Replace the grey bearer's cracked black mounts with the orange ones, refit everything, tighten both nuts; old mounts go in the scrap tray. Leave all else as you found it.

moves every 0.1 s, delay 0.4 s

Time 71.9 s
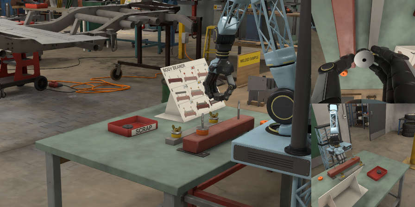C514 R575638829497600502423497564047t500466676i530530677m500536679r470530677e599500736

R447510507500501501500e467516508
R447510507e466518507
R447511507501501501500
R447511507501501501500
R447511507
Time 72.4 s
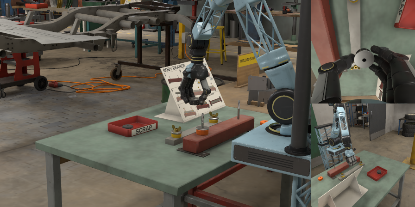C514 R546645832498600502425497566047t500466676i530529677m500536679r470529677e581507742

R447511508500501501500
R447511508500502501500
R447511508
R448511507501501501500e469527506
R450511506501501501500
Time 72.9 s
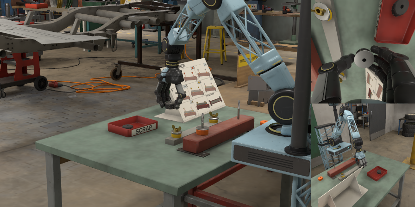C514 R518651835498600502426497567047t500466676i530529677m500536679r470529677e563518746

R454510505
R466507505
R478504504
R489501502
hold
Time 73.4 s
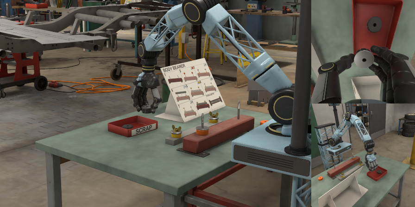C514 R490657838498600502428497569047t500466676i530529677m500536679r470529677e547532749

hold
hold
hold
R499511500
R499523500500499500500
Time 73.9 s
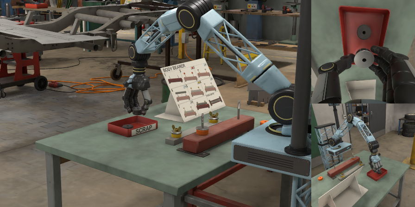C514 R482658840497600503428496569047t500466676i530529677m500536679r470529677e541538752

R499535500
R500536499
R500529499
R499518500t500505499m500492498
R500507500t500502500m500497500
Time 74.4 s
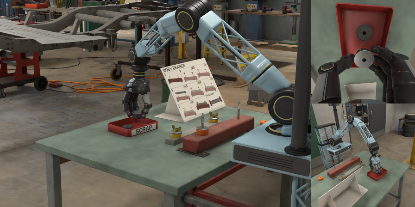C514 R481665840497600503427496568047t500466676i530529677m500536679r470529677e540540753

R500502499t500499500m500501500
Ri500501500r500501500
R500501500t500499500i500502500m500501500r500502500
Rt500499500m500501500
Rt500497500i500504500m500503500r500504500
